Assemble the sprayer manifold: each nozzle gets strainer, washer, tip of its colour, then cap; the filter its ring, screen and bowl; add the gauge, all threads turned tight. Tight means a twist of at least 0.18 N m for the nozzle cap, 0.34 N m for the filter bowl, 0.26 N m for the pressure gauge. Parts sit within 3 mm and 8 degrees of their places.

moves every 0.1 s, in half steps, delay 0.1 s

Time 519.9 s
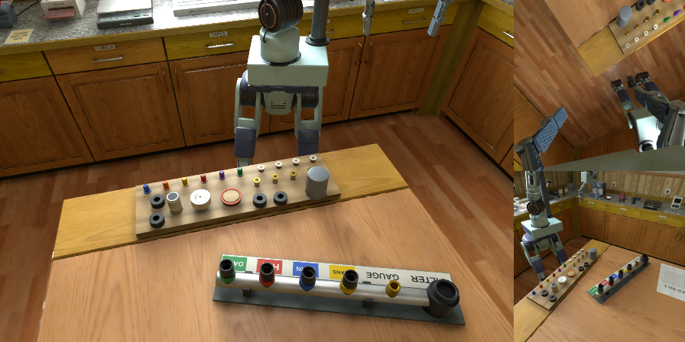C545 R584590452500600500400500507138e528517519

hold
B502498502
B506494506
B512488512
B517482519
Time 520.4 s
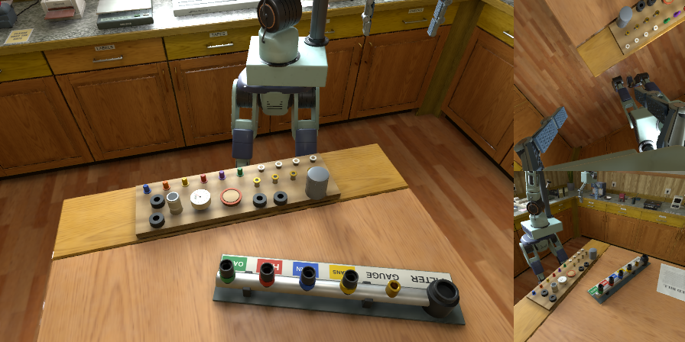C545 R584590451500600500400500506138e527517518

B522477524
B527473528
B531470532
B533468535
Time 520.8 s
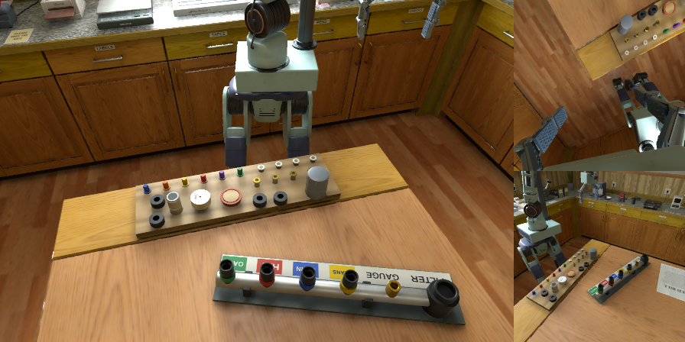C545 R579590447500600500400500498138e518517510

B534466536
B534466536
B533468534
B531470532
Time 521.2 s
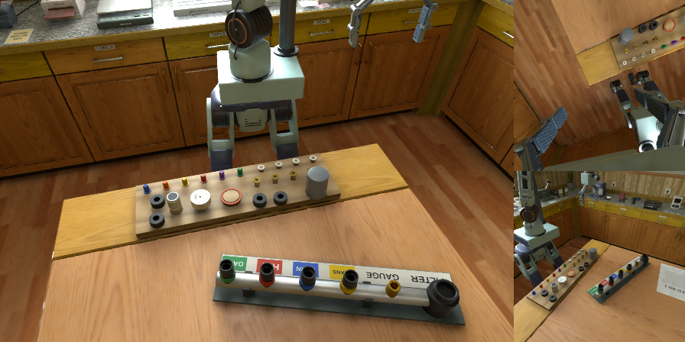C545 R573590440500600500401500487138e506517496

B528472530
B524476525
B519481520
B514486515
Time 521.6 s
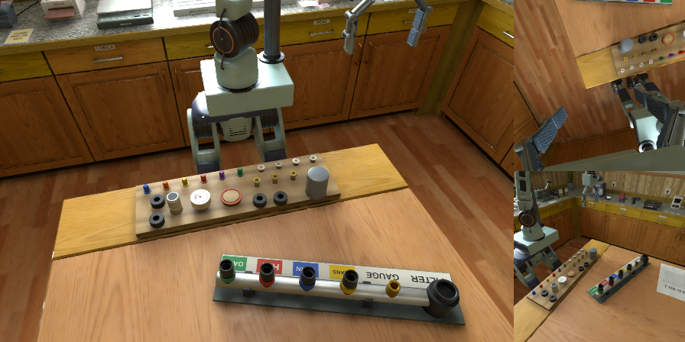C545 R569590433500600500402500479138e497517483

B508492509
hold
hold
hold
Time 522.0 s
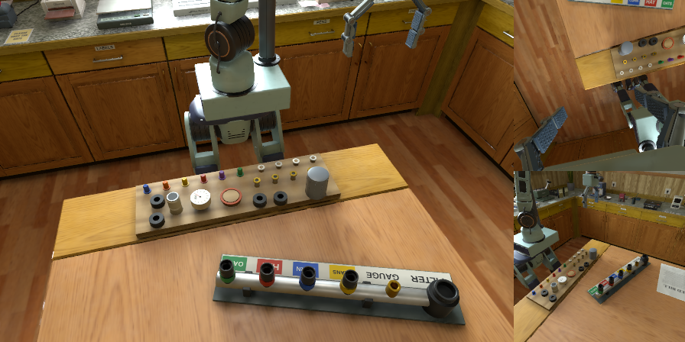C545 R568590432500600500403500477138e494517478

hold
hold
hold
R495506483500494500460
R488516463500486500460
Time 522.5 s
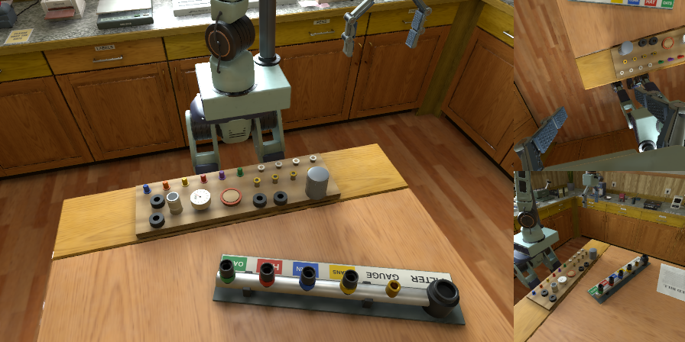C545 R568590432500600500403500476138e494517479

R480526438500480500460
R474532419500472500460
R467538400500466500460
R465544392500464500460
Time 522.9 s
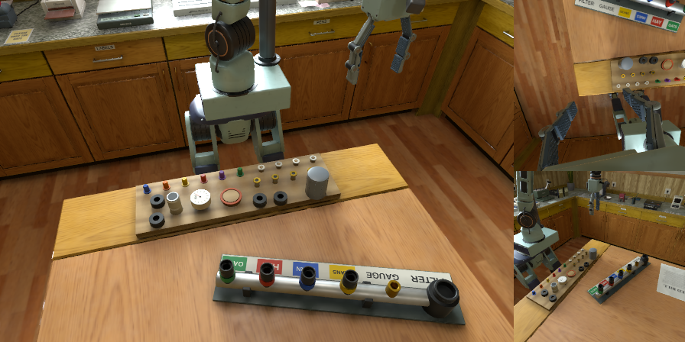C545 R563596416500600500409500459095e497518475

R465546392498464500460
R463546392498464500473
R463544392498464500500
R465548388498464500500
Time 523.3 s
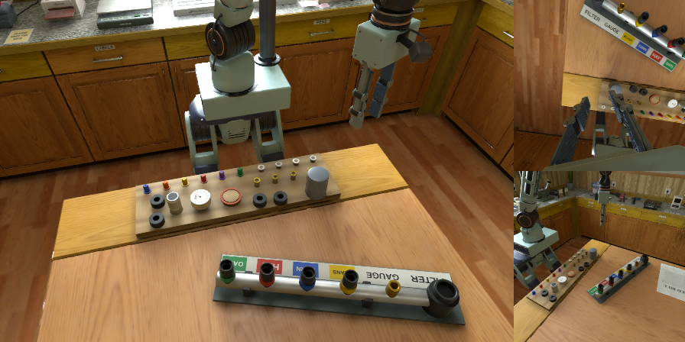C545 R555606392500600501424500435046e503522463

R465550390500464500500
R465552392498462498500
R466554394498460498500
R466552394498460500500
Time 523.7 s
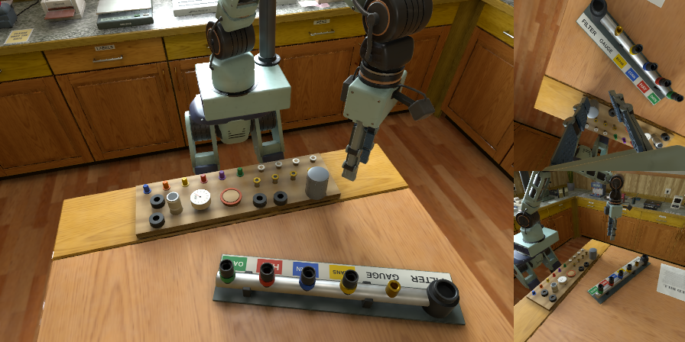C545 R548618368500600501445501416046e507530446

R468556394498458500500
R468556398498458498500
R472550411498462498500
R476544423498466500500
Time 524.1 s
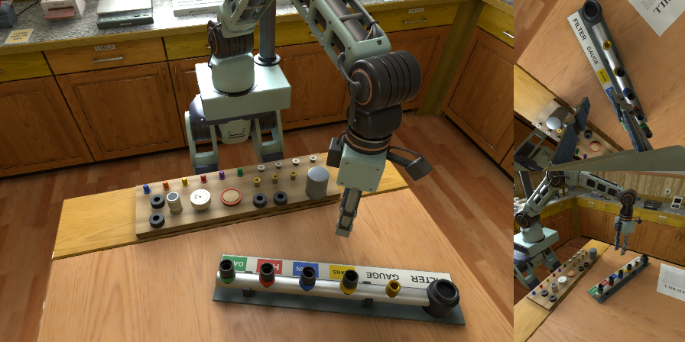C545 R541630345500600501473501404046e508545426

R486532446498476500500
R491520465498484500500
R498508484
hold
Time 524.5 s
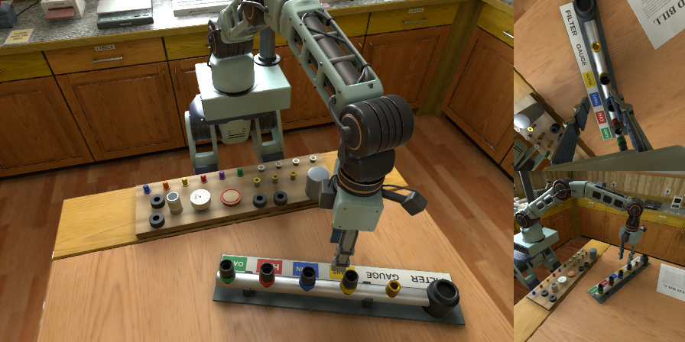C545 R537636334500600501490501401046e507557416

hold
hold
R500500500
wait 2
R506516487500500498500
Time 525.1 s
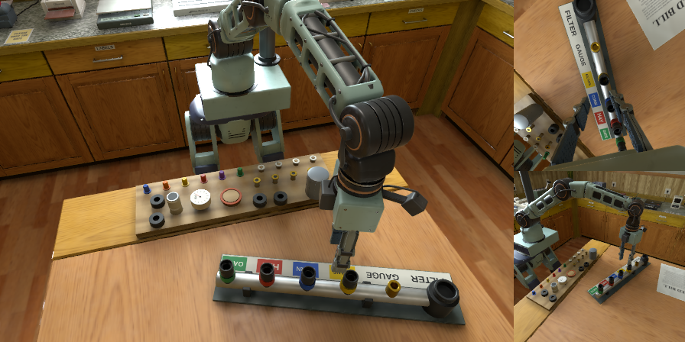C545 R538636334500600500490500401046e507557415

R511534476
R510550474
R509558478
R506566487
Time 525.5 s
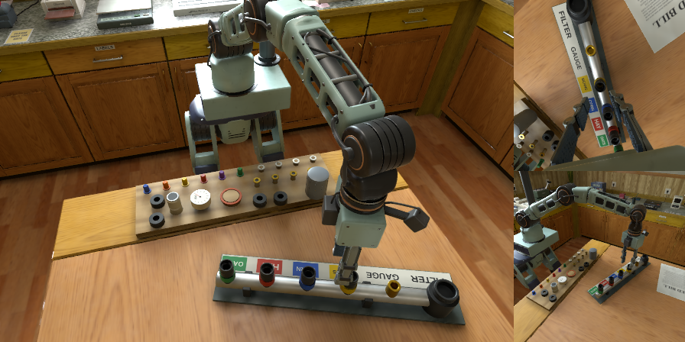C545 R539643330500600501490501401046e508564412

R503572495
R500566500
R500552502
R500538500
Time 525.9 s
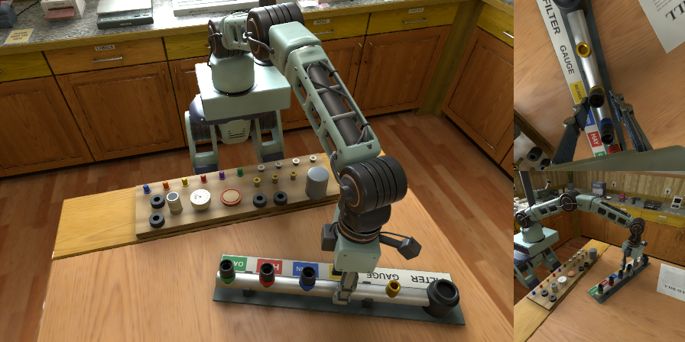C545 R540657329501600501490501401046e509571409

R500528500
R498514500
R498504500
hold
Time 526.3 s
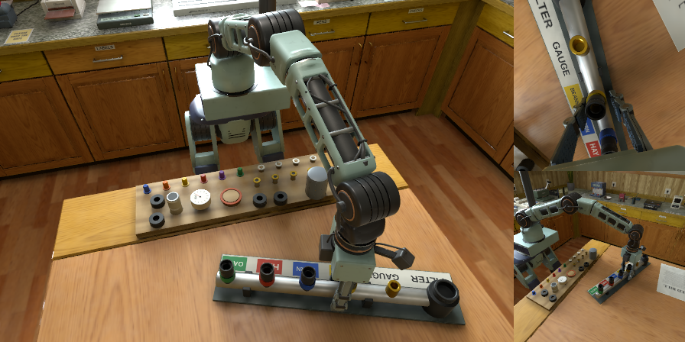C545 R540664329501600500490501401046e510572408

R500500500500500500472
hold
hold
hold
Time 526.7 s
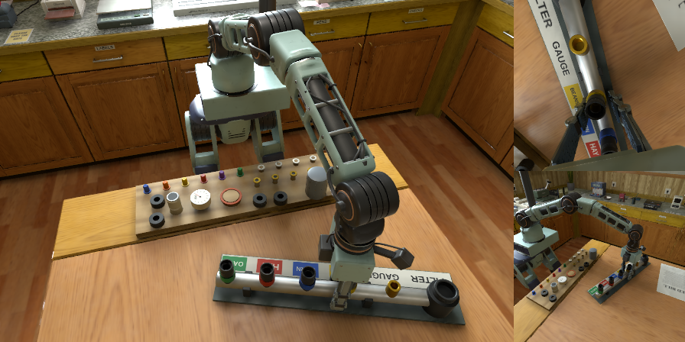C545 R540664329501600500490500401036e510572408

hold
hold
hold
hold
